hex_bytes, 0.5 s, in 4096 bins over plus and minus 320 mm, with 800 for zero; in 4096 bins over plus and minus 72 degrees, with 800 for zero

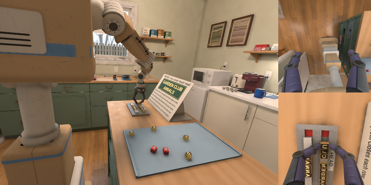R 16 372 1008, -5 98 17, 96 0 28, 18, tips 0 -18 145, 0 17 146. L -571 15 808, 0 100 0, 96 0 28, 126, tips 0 75 146, 0 -74 147. Base. Camera 416, 2 27 96, 100 -6 0

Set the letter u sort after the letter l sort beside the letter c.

7E5805839800800800F97800800800800800800800800800800800800000800800800800800800800800800
